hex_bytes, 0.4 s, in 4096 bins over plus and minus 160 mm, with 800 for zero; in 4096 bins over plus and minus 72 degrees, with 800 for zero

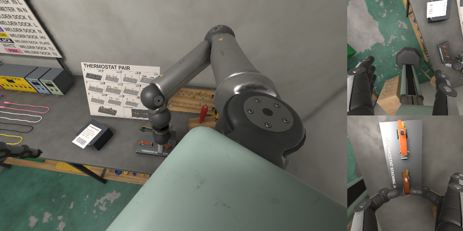R -47 611 301, -1 100 5, 14 -5 99, 18, tips 0 -19 129, 23 99 133, 0 17 130, -23 103 129. L -334 272 55, 0 100 0, 62 0 79, 126, tips 0 76 145, 23 -74 147, 0 -74 147, -23 -74 147. Base. Head -52 52. Camera 674, 0 79 61, 100 0 0

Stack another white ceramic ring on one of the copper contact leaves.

65FC5278F8007E48B1E4980080E8018007F28118007F37FD8007F08017F98057FD800800800000800800800800800800800800800800800800800800800800800
